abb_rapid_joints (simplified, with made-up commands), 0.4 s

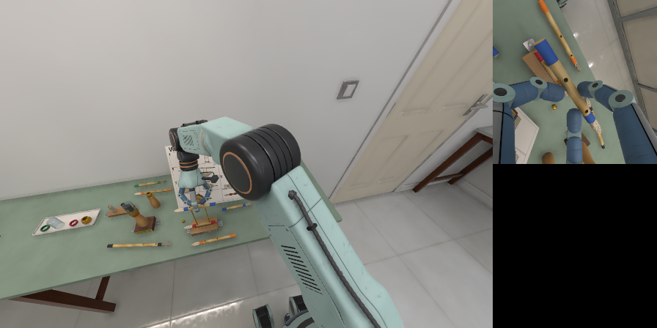R joints -29 39 70 10 85 -95, 410 297 165, -44 3 -90, -46 85 26, 20, tips 0 -21 132, 10 6 147, -19 10 132. Torso joints 246. Base. Camera 54 191 698, 70 -16 -70, -22 -98 0
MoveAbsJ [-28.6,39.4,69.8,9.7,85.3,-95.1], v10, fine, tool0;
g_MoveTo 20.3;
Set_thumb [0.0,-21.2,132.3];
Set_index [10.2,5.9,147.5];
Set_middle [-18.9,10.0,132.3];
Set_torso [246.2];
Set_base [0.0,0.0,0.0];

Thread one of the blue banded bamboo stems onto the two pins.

MoveAbsJ [-28.5,39.9,71.0,9.5,83.7,-95.6], v40, fine, tool0;
g_MoveTo 5.4;
Set_thumb [0.0,-21.1,133.1];
Set_index [2.9,1.5,143.5];
Set_middle [-17.1,11.7,132.3];
Set_base [0.1,-0.1,0.0];
